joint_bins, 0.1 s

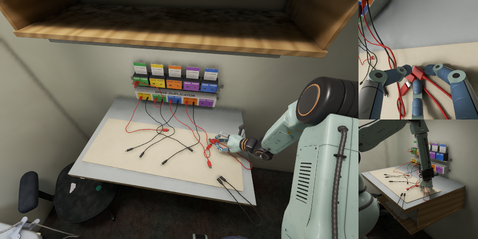R joints 12 49 116 107 48 12, 513 65 847, 46 61 -64, -38 -51 -77, 25, tips 0 -21 147, 19 11 147, -17 8 146. Torso joints 306. Base. Head 8 50. Camera 45 221 1555, 64 9 -76, 14 -99 0

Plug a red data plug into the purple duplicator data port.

128 128 128 128 128 128 54 128 128 128 128 128 128 128 128 128 128 128 128 128 128 128
